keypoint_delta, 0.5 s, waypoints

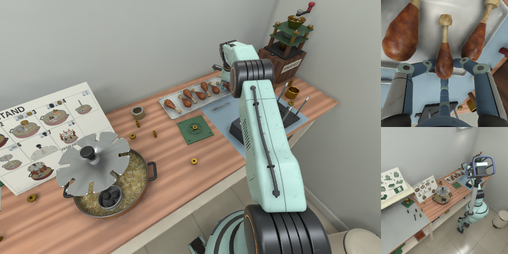R 223 637 785, 22 96 19, 88 -27 38, 36, tips 0 -26 146, 22 13 146, -23 13 146. Base. Head -32 52. Camera 670, 0 79 62, 100 0 0

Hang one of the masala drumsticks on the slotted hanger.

R476442478459494498431519498t500513495i484490493m516491493 B500500500
